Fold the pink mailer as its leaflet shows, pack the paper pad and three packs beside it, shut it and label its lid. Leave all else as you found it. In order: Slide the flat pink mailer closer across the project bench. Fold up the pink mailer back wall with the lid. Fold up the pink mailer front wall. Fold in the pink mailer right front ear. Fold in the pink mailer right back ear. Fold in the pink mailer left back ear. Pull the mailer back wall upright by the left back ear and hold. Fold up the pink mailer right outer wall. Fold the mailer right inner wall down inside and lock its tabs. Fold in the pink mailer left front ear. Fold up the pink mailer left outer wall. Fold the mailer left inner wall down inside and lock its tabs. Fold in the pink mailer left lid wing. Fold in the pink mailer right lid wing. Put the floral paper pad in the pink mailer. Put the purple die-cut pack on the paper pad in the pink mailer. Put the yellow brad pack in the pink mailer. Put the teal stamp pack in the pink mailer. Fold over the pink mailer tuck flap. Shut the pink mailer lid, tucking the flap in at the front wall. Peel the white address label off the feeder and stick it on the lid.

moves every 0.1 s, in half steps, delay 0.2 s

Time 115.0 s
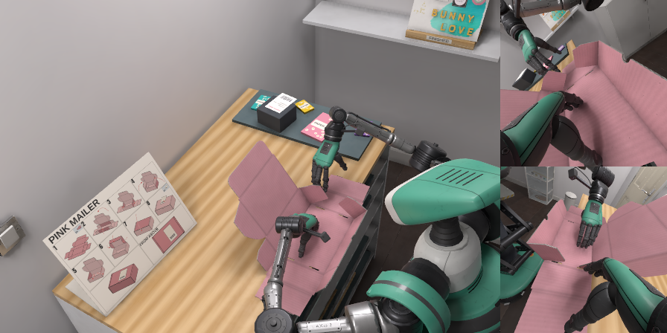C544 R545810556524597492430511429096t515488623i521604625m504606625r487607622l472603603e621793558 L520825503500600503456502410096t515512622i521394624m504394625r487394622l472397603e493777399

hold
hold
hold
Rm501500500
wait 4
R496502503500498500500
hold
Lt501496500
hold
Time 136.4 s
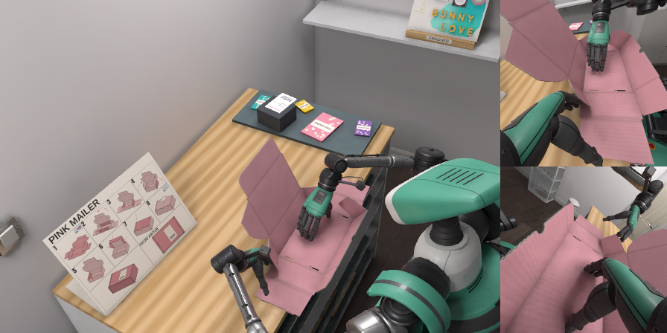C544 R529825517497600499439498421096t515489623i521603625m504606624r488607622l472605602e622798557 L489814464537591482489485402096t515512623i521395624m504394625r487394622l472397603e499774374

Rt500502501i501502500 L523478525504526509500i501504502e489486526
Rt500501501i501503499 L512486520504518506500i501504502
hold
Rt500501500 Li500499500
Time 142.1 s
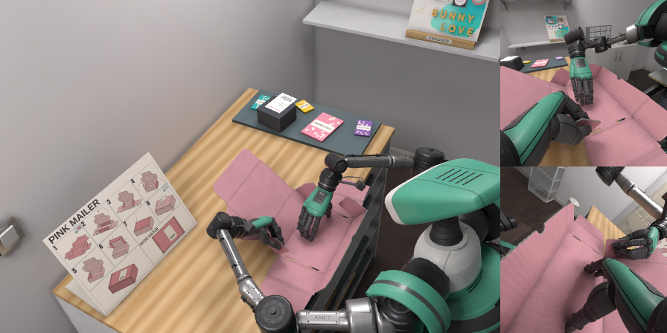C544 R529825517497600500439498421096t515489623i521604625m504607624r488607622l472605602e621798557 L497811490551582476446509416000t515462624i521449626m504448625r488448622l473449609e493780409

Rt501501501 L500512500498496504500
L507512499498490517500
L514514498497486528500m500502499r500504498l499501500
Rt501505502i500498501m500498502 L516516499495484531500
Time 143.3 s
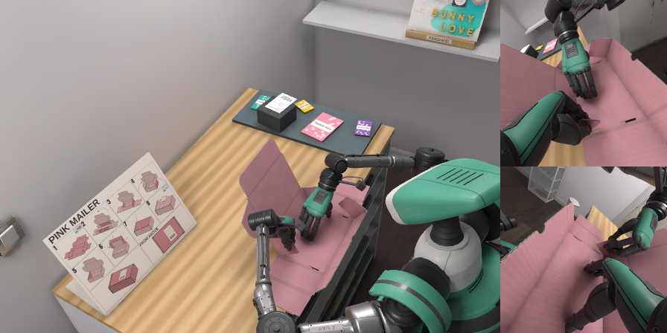C544 R529825517497600500439498421096t514489623i521605625m504607624r488607622l472605602e621798557 L505815490506599486470488405000t516462624i521449626m504448625r487449622l473449609e494772392

Rt501506502i500499501 L507524499510484530500
L504524500511484530500
Rt501503501m500498502 L504526502511482530500
Rt501502501i500501500 L503526504512482529500e502498501
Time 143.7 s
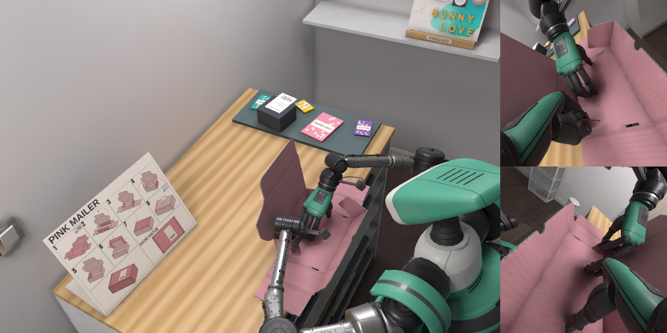C544 R529825517497600500439498421096t514489623i521603625m504607624r488607622l472605602e621798557 L508818490484598493483490402000t516462624i521449626m504448625r487449622l473450609e495771388

Rt501501501 L501526503512484526500
L499526502510486521500
Rt501501500 L497530501504490513500
Rt501502501 L496534498m500502500r501505498
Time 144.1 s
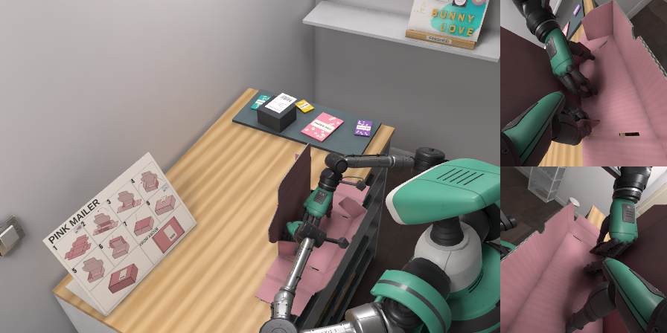C544 R529825517497600500439498421096t514489623i521604625m504607624r488607622l472605602e622798557 L510820491465594499495497400000t515462624i521449625m504448625r487449622l472449609e495771388

Rt501502501 L494534495500498500500
Rm500499502 L495532493
L495534493i499508497l502502499
Rt501504501i500499500m500498502 L493540492t505482494i499509497m501504498r501503499
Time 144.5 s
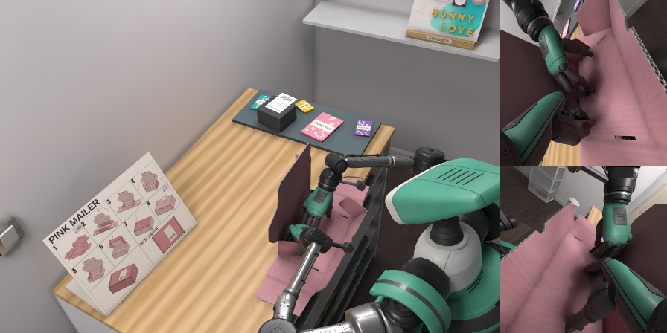C544 R529825517497600500439498421096t514489623i521604625m504607624r488607622l472605602e622798557 L510823491461592500496499400000t511462624i521450625m504448625r487448622l471448609e495772388

Rt501503501 L493538492
Rt501502501
Ri500501500 Lt506481493l502502500
Rt502501501m501499502
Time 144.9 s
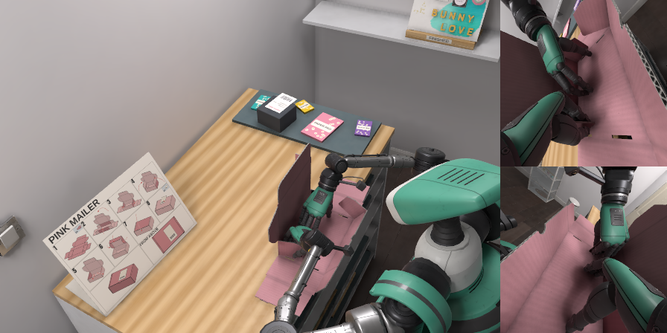C544 R529825517497600500439498421096t514489623i521604625m503607624r488607622l472605602e622798557 L510824491460592501496500400000t510463624i521452625m504449625r487448622l471448609e495773387

hold
R497532505t502500500
R492532503503498490500 L488536492495496497500 B498500497
R486532502503496490500t501500500 L481536488495494497500 B496501494
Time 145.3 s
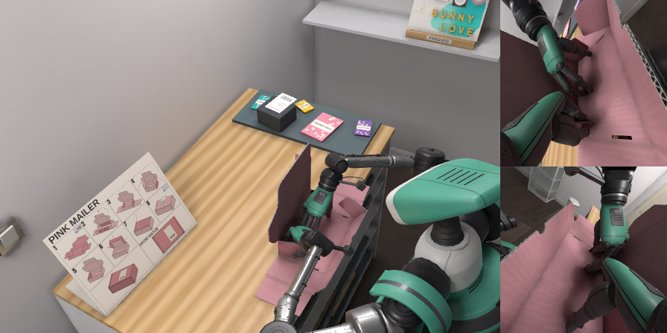C544 R529825517497600500439498421096t514489623i521605624m504607624r488607622l472605602e621798557 L510824491461592502496500400000t510463624i521452625m504449625r487448622l471448610e495773387

R480532499505496491500 L478536486496494496500 B495502490
R474532498505494491500 L472536484496492496500 B493502487
R468532497504492493500 L467536481494492495500 B491502484
R465532498504492493500 L464536482493490496500 B490503482
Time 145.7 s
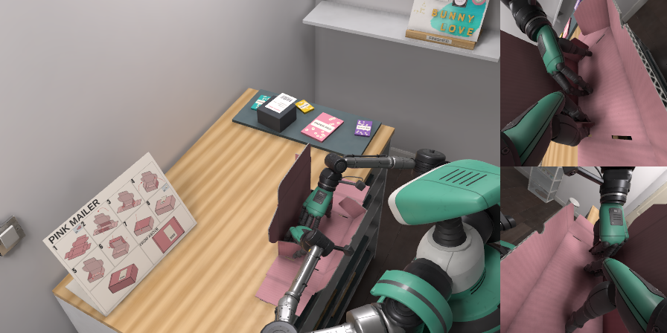C544 R529825517497600499439498421096t515489623i521605624m505607624r488607622l472605602e622798554 L510824491461592502497500400000t510463624i521452625m504449625r487448622l471447610e495773387

R462530496505492491500 L463536479495490497500 B489503480
R457530496505490491500e454492485 L460536477496490496500 B488503479
R458532494504490493500 L460536477496488496500 B488503478
R460532495504490493500 L462536478496488496500 B489504478
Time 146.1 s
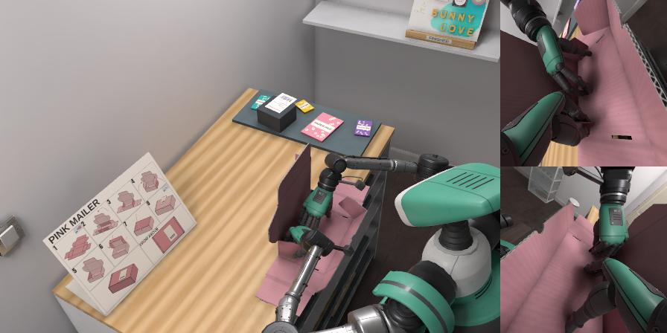C544 R529825517498600499439498420096t515489623i521605624m504607624r488607622l472605602e623797547 L510824491461592501496500400000t510463624i521451625m504449625r487448622l471447610e496773387

R460530495506490492500 L463536479496490496500 B489504480
R463530497505492494500 L465536480495490497500 B490503481
R468532497504494493500 L467536481493490496500 B491502483
R471530499505494491500 L472536484494492495500 B492502486
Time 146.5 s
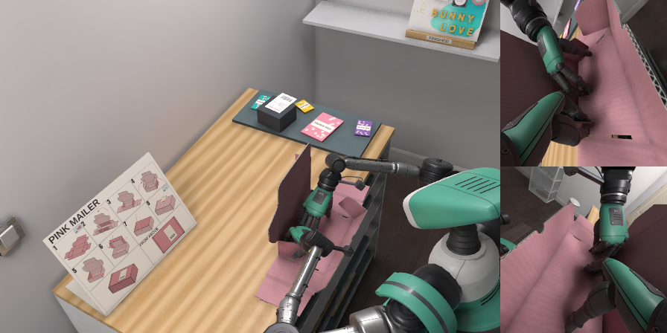C544 R529825517497600500439498420096t515488623i521605624m504607624r488607622l472605602e623796539 L510824490460592502496500400000t511463624i521451625m504449625r487448622l471447610e497773386

R478530500505494491500 L476536486496492496500 B494502490
R485530499 L482536487 B496501493
hold
R496530503
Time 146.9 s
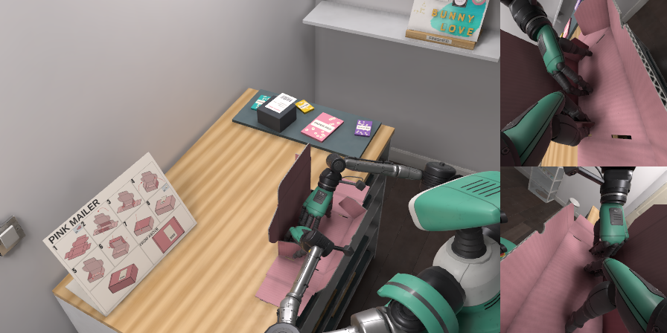C544 R529825517498600499439498421096t514488623i521605624m504607624r488607622l472605602e623795535 L510824490461592502497500400000t510463624i521451625m504449625r487447622l471447610e497773386

hold
hold
R494468504501500498500t501502501i500499500m500497501r500498500l500498501 L493512501498500499500
R495430506502500496500t501505502i500497501m500496502 L492520498496498498500
R497406505503500495500t501500500i501500500m500498500 L492530494496498496500
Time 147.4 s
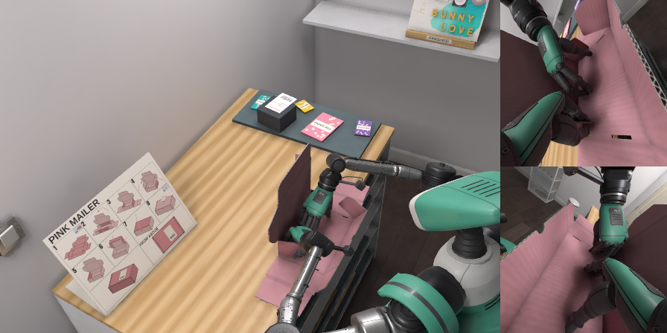C544 R529825517498600499439498420096t514489623i521605625m504607624r488607622l472605602e623794535 L510824490461592501497500400000t511463624i521451625m504449625r487447622l471447610e497774386

R504414504504498493500t500497499i500502499m500501500r500501500l500501499 L491538491
R518432518t500491496i500507496m500508497r500507497l500506496 L491538491495496497500
R535454533499502497500t499487494i500512493m500513494r500510495l501510493e529476519
R556474549496502500500t500485492i500515491m500515491r500513492l501511492
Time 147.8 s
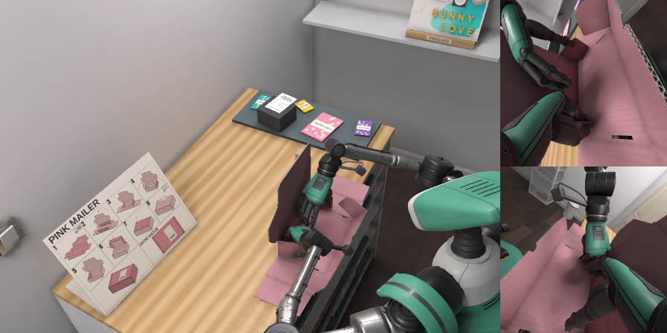C544 R530806518500600501440501420096t515489623i521605624m504605625r488606622l472603602e621785536 L510824491461592501496500400000t511463624i521452625m504449625r487448622l472448610e497774387

R571486558495502502500t498489493i500511493l500510492
R578492564496502503500t499494496r500507495l499506495
R578494564497502501500t500498498m500502499
R577494561495502502500
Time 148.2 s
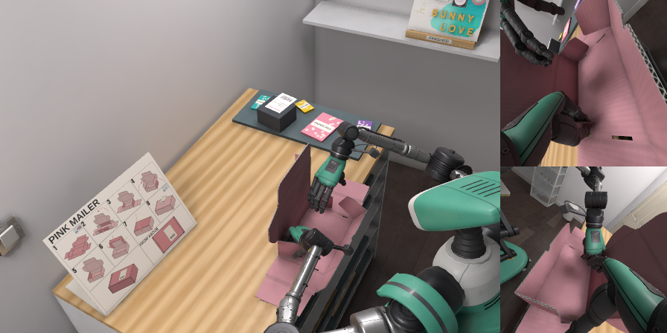C544 R544800529498600498438498421096t514473615i521620615m504621616r487620613l472617592e634785541 L510824491461592501497500400000t511463624i521452625m504449625r487448622l472448610e497774387

R576496558495502502500t501496497i500504497m500504497r500504497l499503497e571500511
R576504554494502504500t500492493i500509493m500509493r500509493l498507492
R578516546491500504500m500508493l498505494
R579532535488500505500t500496495l499503496
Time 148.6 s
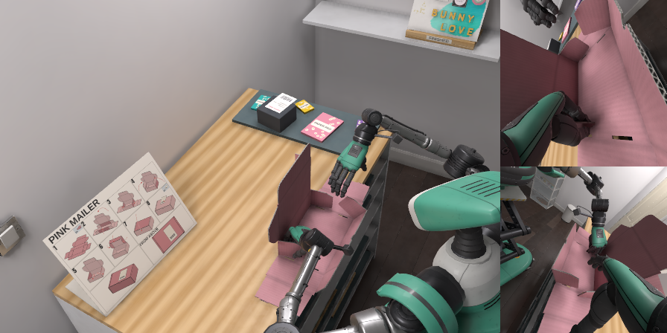C544 R564798543495600495437493423096t515468611i521625611m504626612r487626608l470622588e651786544 L510824491461592501497500400000t511463624i521452625m504449625r487448622l472448610e497774387

R578542528487500507500
R579550522487500509500l500501499 L491538491
R576554518485500508500
R564562515484500510500e575508475
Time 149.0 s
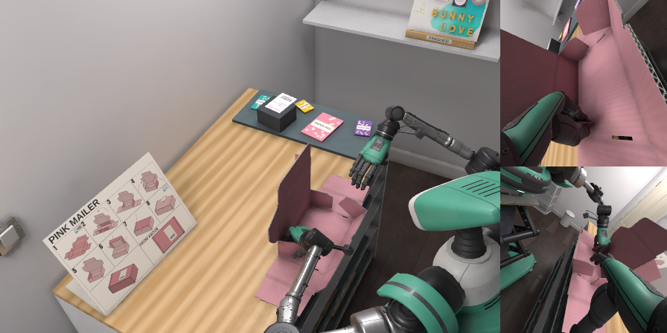C544 R582806549488598486438481424096t515464606i521630607m504631608r487631605l469625583e669791541 L510824491461592501497500400000t511463624i521452625m504449625r487448622l472448610e497774387

R551572510484500510500
R530588504484500510500
R512594499486500511500
R499564497490500506500
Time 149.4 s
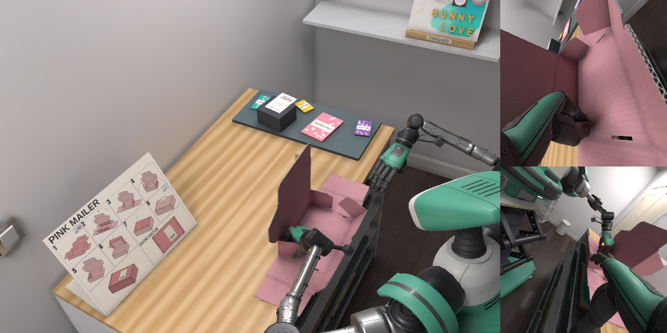C544 R594819551480595476440469426096t515464606i521630607m504631608r487631605l469625583e683794535 L510824491461592501497500400000t511463624i521452625m504449625r487448622l472448610e497774387

R496524500
hold
hold
hold
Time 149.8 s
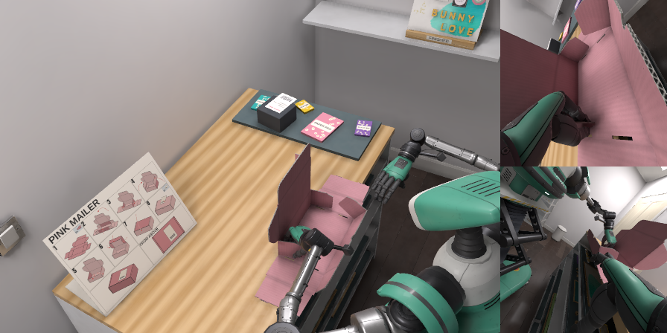C544 R595830550476592470441462428096t515464606i521630607m504631608r487631605l469625583e683797534 L510824491461592501497500400000t511463624i521452625m504449625r487448622l472448610e497774387

hold
R492500498
hold
R494500499
hold
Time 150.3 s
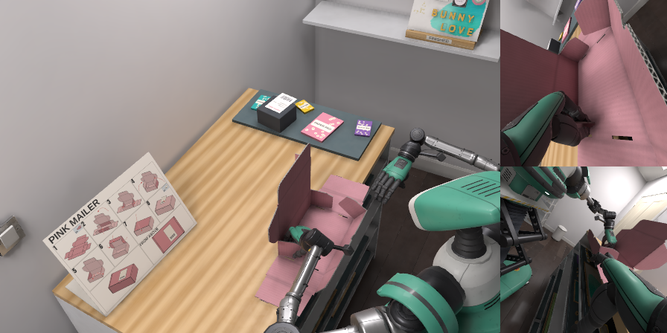C544 R595829549476593471441462428096t515464606i521630607m504631608r487631605l469625583e683797534 L510824491461592501497500400000t511463624i521452625m504449625r487448622l472448610e497774387

hold
R492542494496502504500
R488584487489506508500
R488602485486508511500e502534483
R484594487488510510500
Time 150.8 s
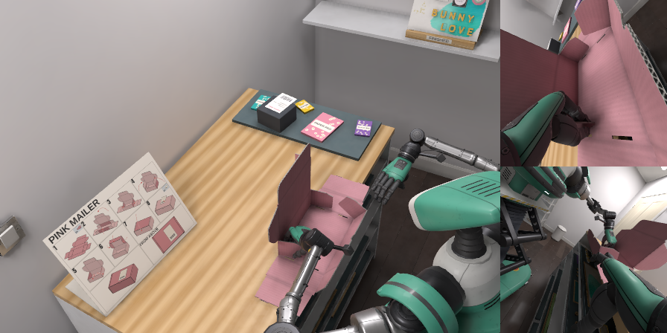C544 R594835548474591469441459430096t515464606i521630607m504631608r487631605l469625583e684801532 L510824491461592501497500400000t511463624i521452625m504449625r487448622l472448610e497774387

R469564495492510507500
R451532504496508503500
R436510510500508500500
R436502512500508500500
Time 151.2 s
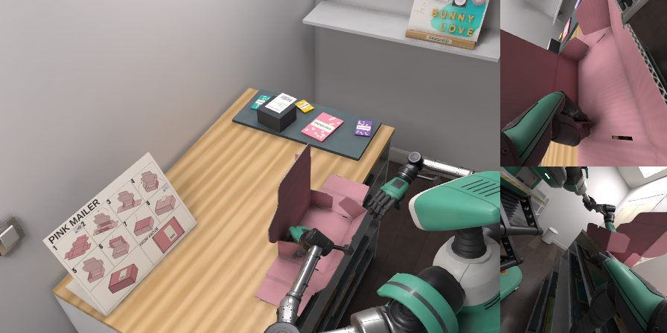C544 R589852546466587463440450438096t515464606i521630607m504631608r487631605l469625583e680807530 L510824491461592501497500400000t511463624i521452625m504449625r487448622l472448610e497774387

R458500508
R482500504
hold
hold
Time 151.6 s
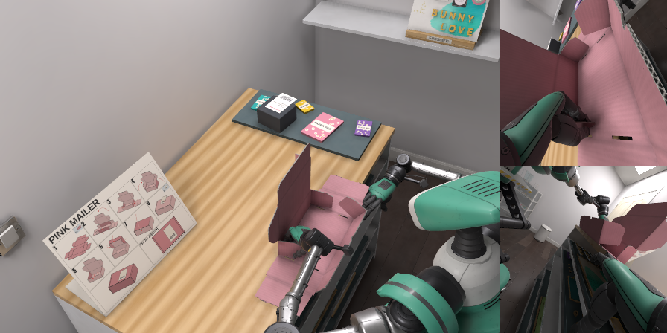C544 R579852547464586465438450440096t515464606i521630607m504631608r487631605l469625583e673810531 L510824491461592501497500400000t511463624i521452625m504449625r487448622l472448610e497774387

R499476502
R498452504
R494442508
R486444511t500503503i500497502m499497502r500498502l501498503
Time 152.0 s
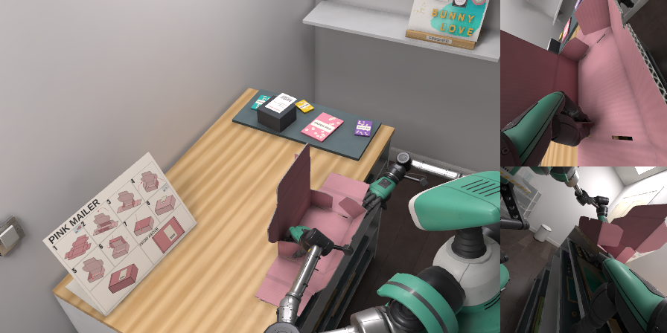C544 R580847548464587465438450440096t515464606i521630607m505630608r487631605l469625583e675808532 L510824491461592501497500400000t510463624i521452625m504449625r487448622l471448610e497774387

R476450517497500501500m499499500
R468456520496500503500t500508507i500494504m498498501r500498501e470488516
R464460513497498501500t500513509i500491505m498498501
R465460503t501515509i500491505m498498501r500497502l501498503
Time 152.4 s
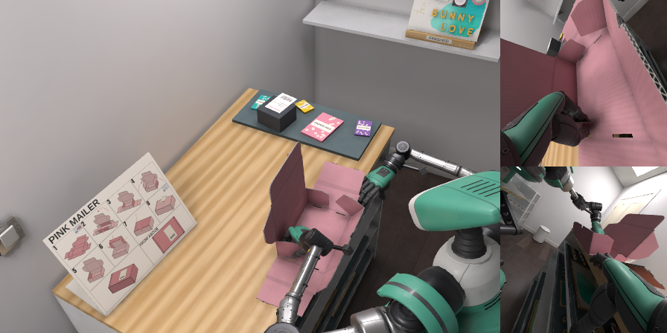C544 R576836551464586464438449440096t515468610i521626610m506625611r487628607l470623586e671806535 L509823491461592501498500400000t510464624i521452625m504450624r487449622l472449610e497773386

R465460494500498500500t501518509i499490505m499496502
R468462493500496500500t500511505i500494503m498498501r500495505l501495505
R466464492t501519506i500490504m498496502l501497503
R467466490498498499500t501518504i500491504m498496502r500496503l500497503
